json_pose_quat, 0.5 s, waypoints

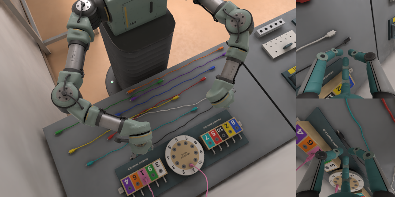R 597 -269 898, 10 -7 -99, -44 89 -11, 16, tips 0 -16 147, 13 8 147, -14 8 147. L 579 211 895, -3 53 -85, -13 84 53, 16, tips 0 16 147, 14 -8 147, -14 -8 147. Base. Camera 716 -299 1868, -30 17 -94, 48 88 0
{"right": {"position": [0.597, -0.269, 0.898], "rotation": [0.040, -0.231, 0.971, -0.047], "gripper": 0.016, "thumb": [0.000, -0.016, 0.147], "index": [0.013, 0.008, 0.147], "middle": [-0.014, 0.008, 0.147]}, "left": {"position": [0.579, 0.211, 0.895], "rotation": [0.004, -0.069, 0.958, 0.278], "gripper": 0.016, "thumb": [0.000, 0.016, 0.147], "index": [0.014, -0.008, 0.147], "middle": [-0.014, -0.008, 0.147]}, "base": [0.000, 0.000, 0.000]}

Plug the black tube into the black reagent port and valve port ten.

{"right": {"position": [0.590, -0.259, 0.857], "rotation": [0.025, -0.283, 0.955, -0.081], "gripper": 0.015, "index": [0.014, 0.008, 0.147]}, "left": {"position": [0.569, 0.227, 0.854], "rotation": [-0.013, -0.038, 0.945, 0.323], "gripper": 0.015, "thumb": [0.000, 0.015, 0.146]}}
